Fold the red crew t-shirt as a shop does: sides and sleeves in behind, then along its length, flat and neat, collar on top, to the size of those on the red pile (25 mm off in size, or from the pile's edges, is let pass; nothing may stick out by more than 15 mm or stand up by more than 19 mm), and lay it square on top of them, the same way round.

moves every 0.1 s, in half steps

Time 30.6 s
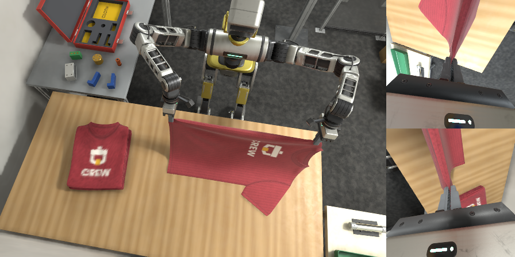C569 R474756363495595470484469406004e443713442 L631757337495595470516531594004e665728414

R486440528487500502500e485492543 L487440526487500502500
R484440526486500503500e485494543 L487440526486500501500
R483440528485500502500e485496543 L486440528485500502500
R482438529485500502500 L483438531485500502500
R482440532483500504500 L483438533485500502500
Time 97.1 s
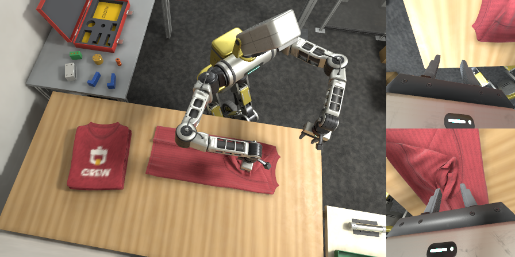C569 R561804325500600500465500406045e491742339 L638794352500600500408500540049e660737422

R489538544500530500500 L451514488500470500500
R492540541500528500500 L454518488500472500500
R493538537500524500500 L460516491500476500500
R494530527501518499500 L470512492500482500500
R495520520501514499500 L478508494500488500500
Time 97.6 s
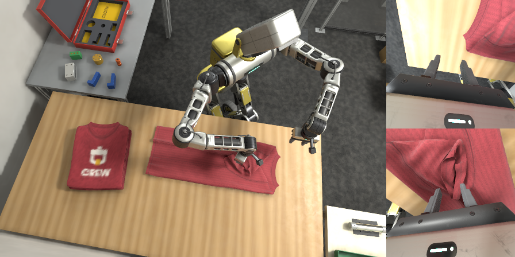C569 R559813335501600500445500416045e489745339 L627798350500600500402500518049e655738417

R499510510 L487504496500492500500
R500502503
hold
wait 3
R499500501 L500500503
hold
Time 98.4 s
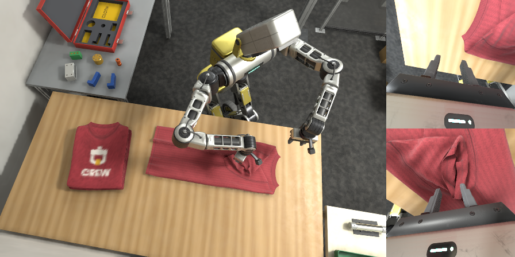C569 R559814336501600500444500417045e488745339 L626798350500600500401500516049e654738416

hold
hold
R499504499501500501504
R497508497500500500511
R497514494
R495520493
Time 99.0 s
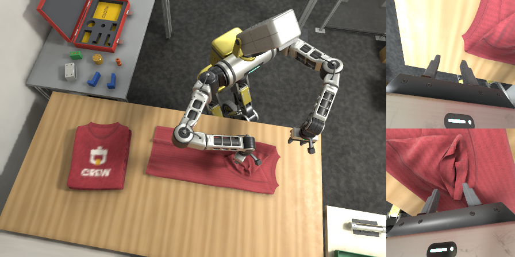C569 R559815335501600500444500417056e488746339 L626798350500600500401500516049e654738416

R497526494
R499528499
R500526500
R500522500
R500516500
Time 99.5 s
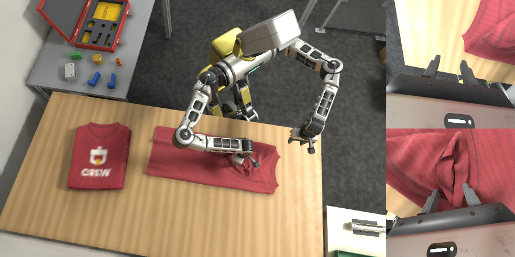C569 R558822334501600500444500417056e488749339 L626798350500600500401500516049e654738416

R500512500
hold
R500502500
hold
hold
R500500500500500500490
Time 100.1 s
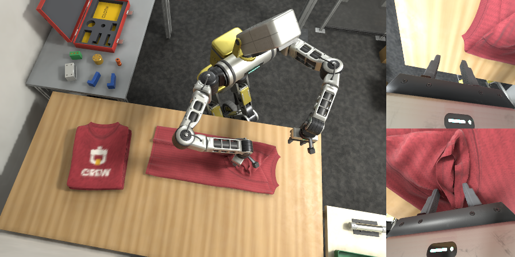C569 R558824334501600500444500417056e489749339 L626798350500600500401500516049e654738416

R500500500500500500490
R500500500500500500490
hold
hold
hold
R500500500500500500490
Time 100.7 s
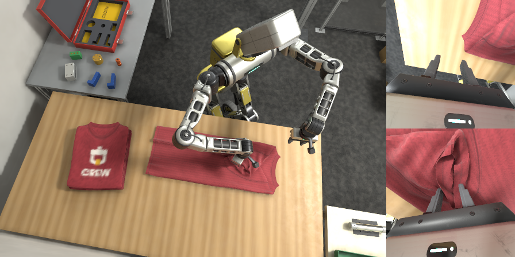C569 R558824334501600500444500417039e489749339 L626798350500600500401500516049e654738416

hold
hold
hold
R500500500500500500490
hold
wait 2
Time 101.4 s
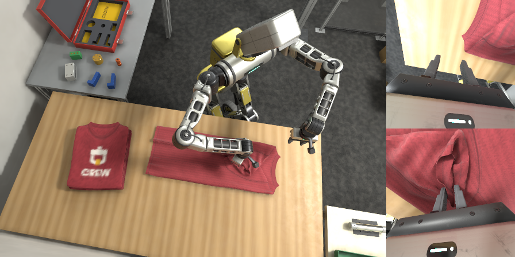C569 R558824334501600500444500417019e489749339 L626798350500600500401500516049e654738416

R500500500500500500491
hold
hold
hold
R500500500500500500495
R500500500500500500495
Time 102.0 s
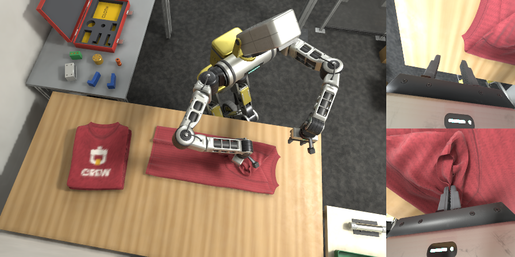C569 R558824334501600500444500417004e489749339 L626798350500600500401500516049e654738416

hold
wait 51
R499496499504500498500
R498494496507500495500
R497490492511500494500
R494488492517500491500
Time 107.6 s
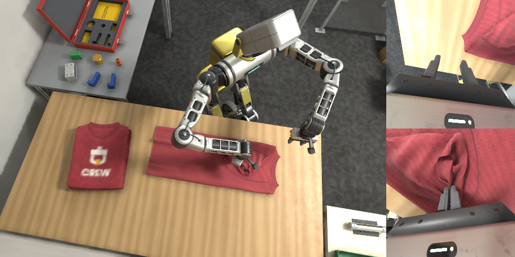C569 R558823334503600505444506418004e487749339 L626798350500600500401500516049e654738416

R492488490519500488500
R492488488522500485500
R491492486522500485500
R491496486522500485500
R492498488522500485500
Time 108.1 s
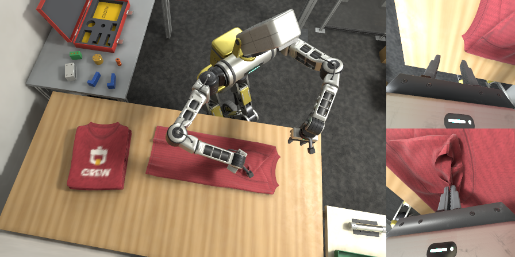C569 R556820331517596524446529421004e481751342 L626798350500600500401500516049e654738416

R492498488522500485500
R491498486523500486500
R491500486523500486500
R491502489522500485500
R491502489522500485500
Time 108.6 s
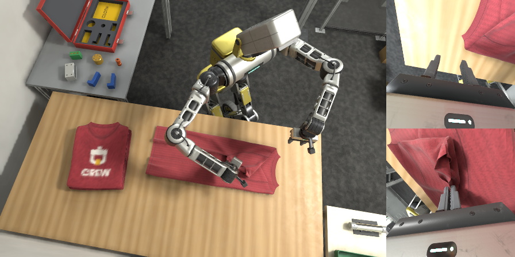C569 R553820327530585543452552430003e479754343 L626798350500600500401500516049e654738416

R492502488521500486500
R494504489518500489500
R494506492512500492500e511504494
R496504496508500494500e506502497
hold
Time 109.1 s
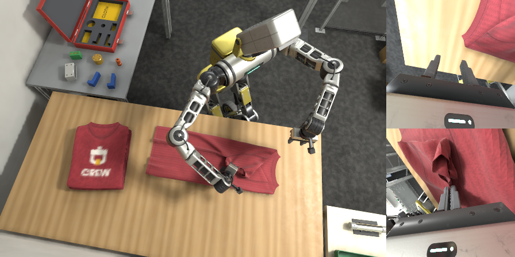C569 R552821325538575555458566438003e481756342 L626798350500600500401500516049e654738416

hold
hold
hold
hold
R501502501
R504502504
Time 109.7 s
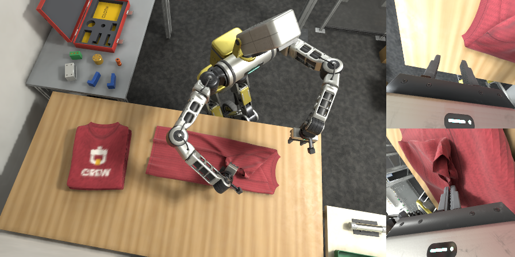C569 R552821325538575555458567438003e481756342 L626798350500600500401500516049e654738416

R506502508
R508500512
R508502515
R511502515
R511502515
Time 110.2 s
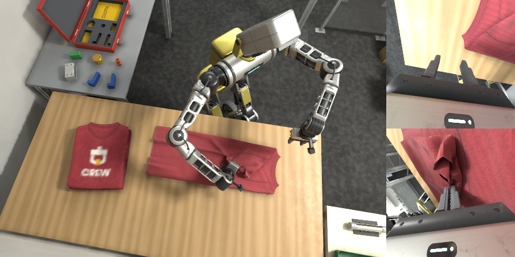C569 R554821328538575555458567438003e481756342 L626798350500600500401500516049e654738416

R509502514
R506502511
R505500507
hold
R501500501
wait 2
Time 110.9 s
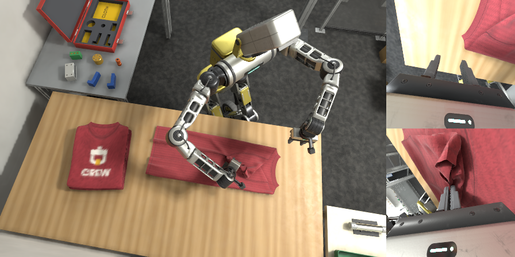C569 R555822330538575555458567438003e481757342 L626798350500600500401500516049e654738416

R502496504499500501500
R503490506497500503500
R506482508493500505500
R509478511492500506500
R512476516488500508500
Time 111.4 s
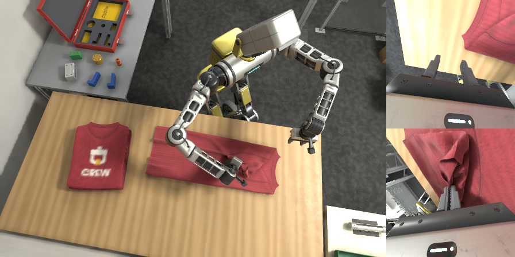C569 R557818332535578552456562435003e480755343 L626798350500600500401500516049e654738416

R514474518486500509500
R514472521486500509500
R512474522488500508500
R514474523486500509500
R514476526485500511500
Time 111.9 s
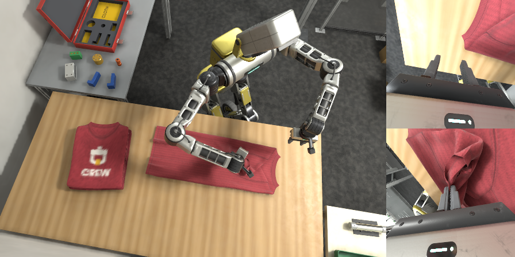C569 R560811338528587541451550428003e479751343 L626798350500600500401500516049e654738416

R517476532485500511500e513476495
R517476535485500511500
R516476533485500511500
R514480532485500511500
R511484524486500509500
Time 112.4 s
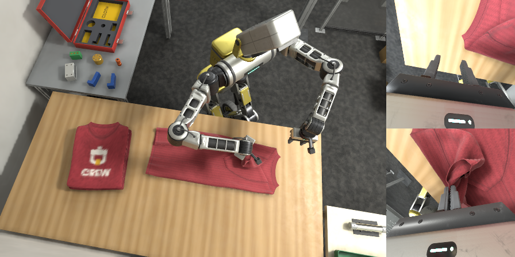C569 R565805347519594528447533422003e483746341 L626798350500600500401500516049e654738416

R505492513489500506500
R500502500501500499500
R497512492514500491500
R492522482519500488500
R489528474521500486500
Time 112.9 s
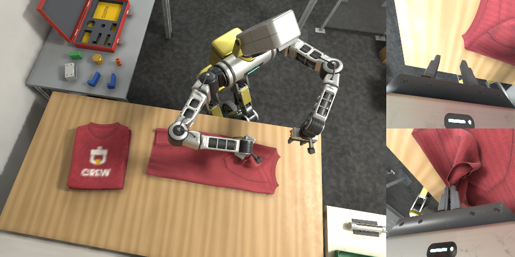C569 R565806346521593531448538424003e482747342 L626798350500600500401500516049e654738416

R489530471521500486500
R487532472519500488500
R487530475518500486500
R490528478518500486500
R490528478516500488500
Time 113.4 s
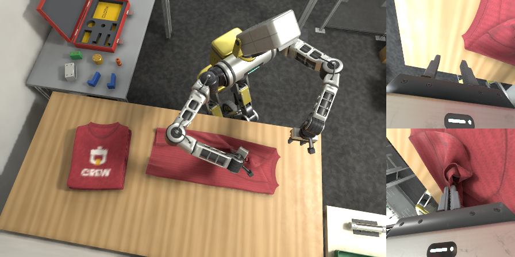C569 R561815339533582547454557432003e480753343 L626798350500600500401500516049e654738416

R492528479517500491500
R492524482515500492500
R495520485514500491500
R497516489510500492500
R497512492507500495500
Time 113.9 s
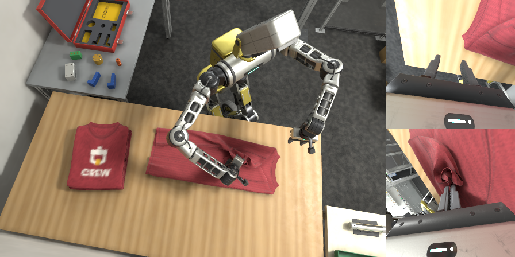C569 R560821335539572557459569441003e482757342 L626798350500600500401500516049e654738416

R498506496
hold
hold
hold
R499500499500500500510
R497500497500500500526
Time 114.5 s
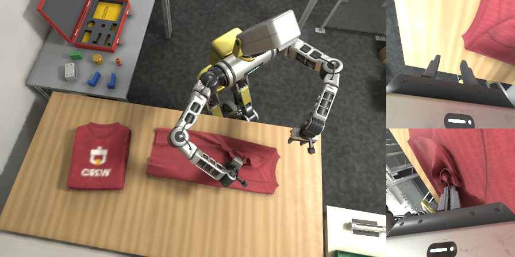C569 R559821334540571558460571442013e482758342 L626798350500600500401500516049e654738416

R497498494499500501500
R495496493496500502504
R492488488490500505500
R489478479486500509500
R487466475476496511500
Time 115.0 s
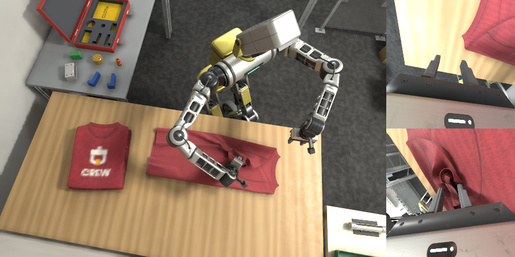C569 R558819331537576554457565437033e481756342 L626798350500600500401500516049e654738416

R487458475469490513500
R493456480467486513500
R501462487467484513500e503470500
R507470495468484511500
R510476501469484513500
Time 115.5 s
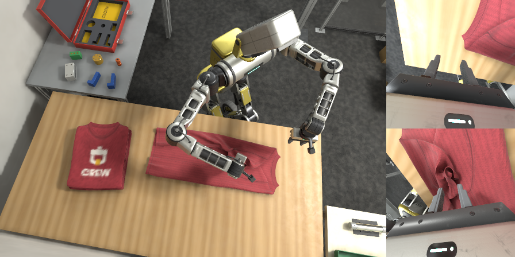C569 R556808327522592532460538417033e481749342 L626798350500600500401500516049e654738416

R509484505469482513500
R509488508471482514500
R509494508474482514500
R507498507475482513500
R507500507478484512500
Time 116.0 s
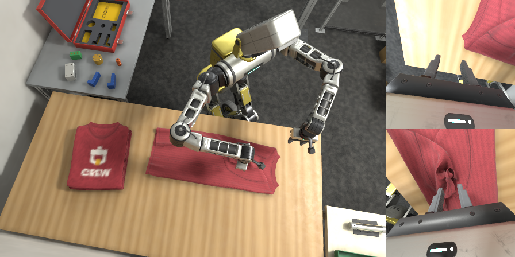C569 R559806328506599509472510404033e486745340 L626798350500600500401500516049e654738416

R506500505481486512500
R503500503489492506500
hold
R500500500500500500500
hold
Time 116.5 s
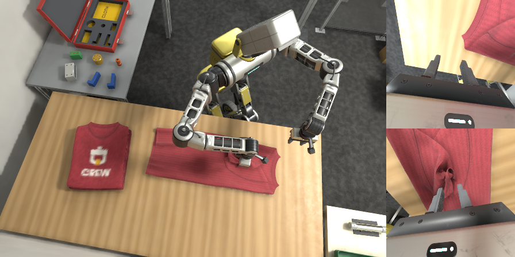C569 R560806329500600500478500402033e488743339 L626798350500600500401500516049e654738416

L500500500
R499504499
R500508497500500500496
R501512493
R502516491500498500497
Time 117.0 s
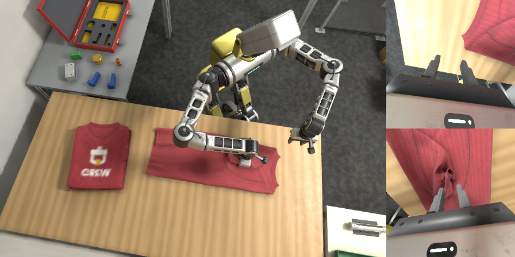C569 R560807328500600500478500402029e489744339 L626798350500600500401500516049e654738416

R502520491
R501522490500498500496
R501524490
R502522489
R504520490
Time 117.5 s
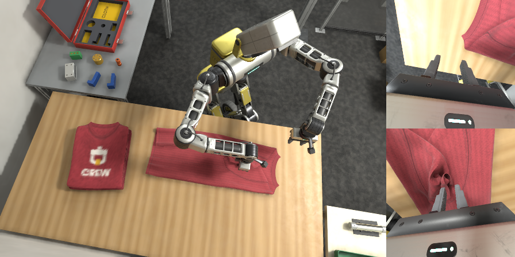C569 R560813326500600500480500402022e490746338 L626798350500600500401500516049e654738416

R502518491500498500496
R501514493
R501508496
hold
R500502500
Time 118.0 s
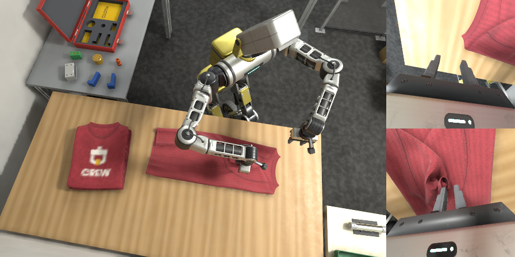C569 R561816324500600500480500402018e491747338 L626798350500600500401500516049e654738416

hold
hold
R500502500
R500506500
R500512500
R501514501e504500498
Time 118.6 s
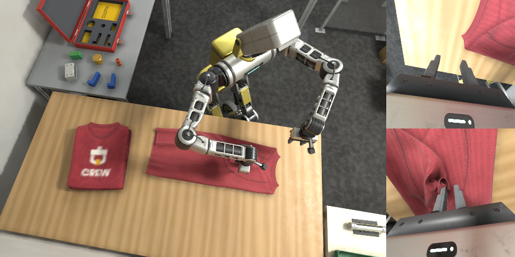C569 R561818324500600500480500402018e491748338 L626798350500600500401500516049e654738416

R501518501e504498498
R500518500
R501518499
R501516499
R500512500
